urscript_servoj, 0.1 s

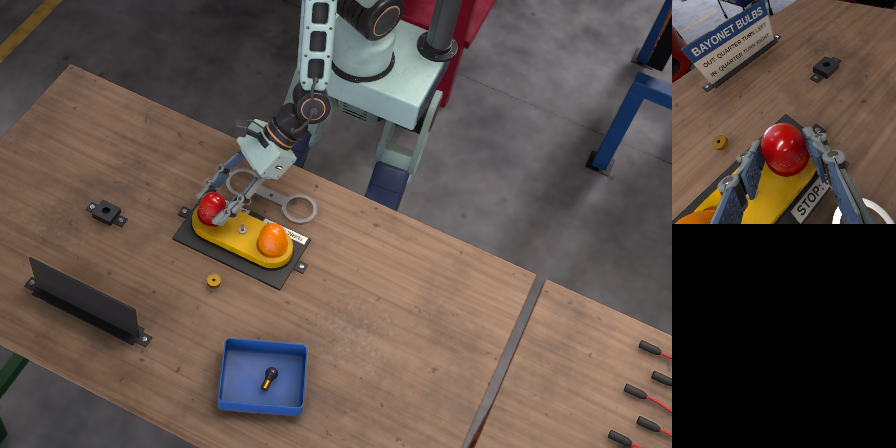R joints 24 20 28 141 -118 37 -34, 495 -96 73, 58 -39 -71, -57 -82 -1, 52. Torso joints 320. Camera 1472 436 1646, -55 -16 -82, -42 90 10
servoj([0.4136, 0.3517, 0.4960, 2.4543, -2.0590, 0.6519, -0.5945])
rq_move(159)
set_torso([0.320])

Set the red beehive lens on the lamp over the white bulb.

servoj([0.4123, 0.3830, 0.4943, 2.4544, -2.0930, 0.6744, -0.5639])
rq_move(170)
